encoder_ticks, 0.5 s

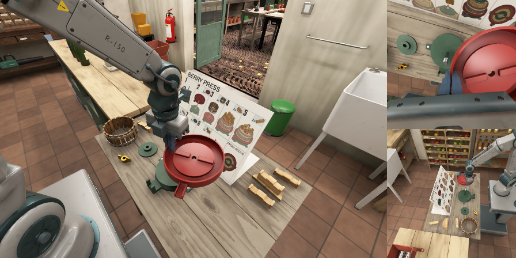R joints -35 7 -31 130 5 45 -18, 404 38 188, -1 0 -100, 34 -94 0, 2. Torso joints 552. Base. Camera 222 -280 582, 49 56 -67, 76 -65 0
1645,2125,1698,3527,2104,2556,1839,2,552,0,0,2048

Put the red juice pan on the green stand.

1559,2144,1730,3420,2106,2644,2204,0,552,0,0,2048
